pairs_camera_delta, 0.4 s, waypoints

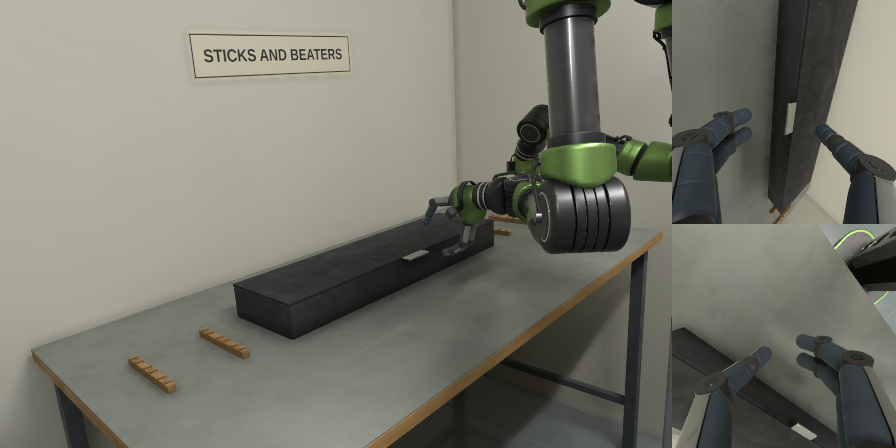R 487 -33 1378, 8 97 24, 6 23 -97, 26, tips 0 -22 146, 12 22 147, -12 21 147. L 237 24 1230, -43 60 67, -54 -77 34, 70, tips 0 44 146, 12 -43 147, -12 -43 147. Base. Camera 1295, -8 -97 -24

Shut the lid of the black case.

done
